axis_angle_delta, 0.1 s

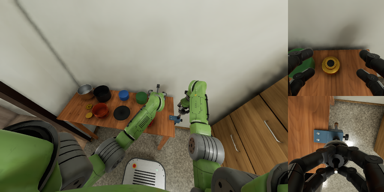R 517 -229 948, -1 0 -100, 12 -99 0, 0, tips 19 -6 146, 18 7 146, -18 7 145, -18 -6 145. L 599 -20 1010, 79 -4 -61, -5 -100 0, 74, tips 18 45 147, 18 -45 146, -18 -45 146, -18 45 146. Base. Head 9 52. Camera 108 10 1593, 61 9 -78, 15 -99 0

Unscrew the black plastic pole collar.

right position: 0.0 0.0 0.0; rotation: 0.00 0.01 -1.00 7.0; gripper: 1.5; thumb: -0.1 -0.9 0.1; index: 0.0 0.9 0.1; middle: 0.0 0.9 0.1; ring: 0.0 -0.9 0.1
left position: 0.0 0.0 0.0; gripper: 7.4; thumb: 0.0 0.1 0.0; index: 0.0 0.0 0.0; middle: 0.0 0.0 0.0; ring: 0.0 0.0 0.0
base: 0.0 0.0 0.0
head: -0.1 0.0
